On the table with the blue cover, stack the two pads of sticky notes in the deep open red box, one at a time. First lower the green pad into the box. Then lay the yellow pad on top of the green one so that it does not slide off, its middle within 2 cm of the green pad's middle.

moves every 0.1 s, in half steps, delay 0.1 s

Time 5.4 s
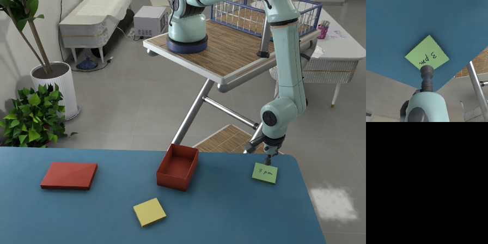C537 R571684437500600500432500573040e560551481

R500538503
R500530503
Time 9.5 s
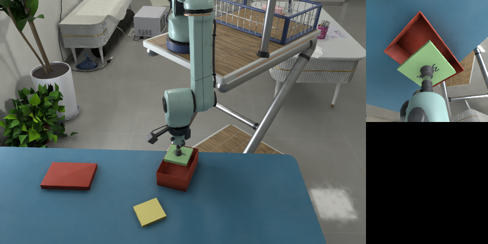C537 R498675439500600500429500570000e510538471

R499548502
R499554502
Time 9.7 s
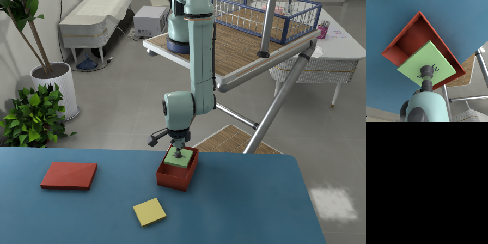C537 R498679439500600500429500570000e511541469

R500552500
R502544501
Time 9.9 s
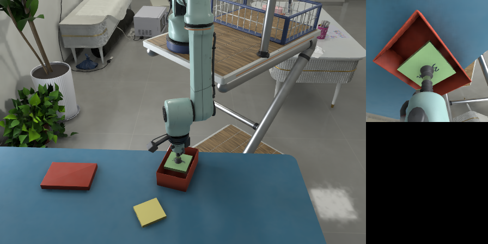C537 R498685439500600500429500570000e511547467

R502532501
R499522502
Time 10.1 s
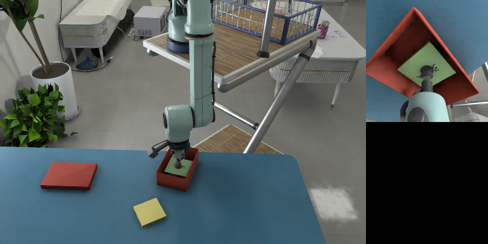C537 R498690439500600500429500570000e512551465

R499514502
R500510503
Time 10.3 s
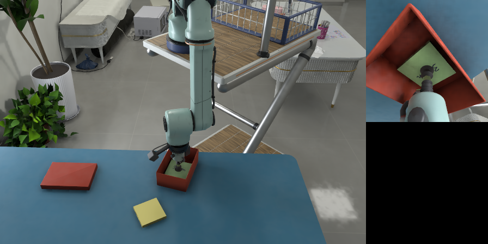C537 R498693439500600500429500570000e512554464

hold
R502502501
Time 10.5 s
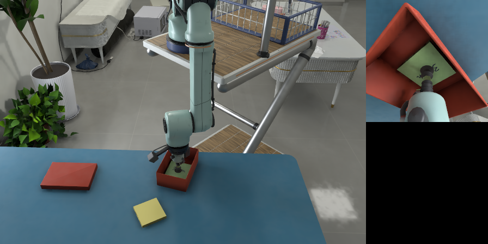C537 R498694439500600500429500570000e512555463

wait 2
R502502501500500500530
hold
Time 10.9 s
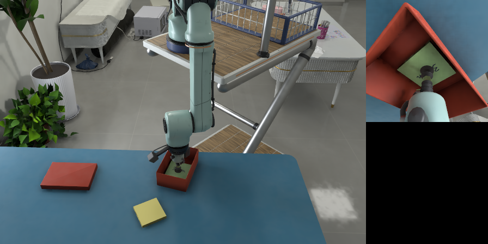C537 R498694439500600500429500570000e512555463

hold
hold
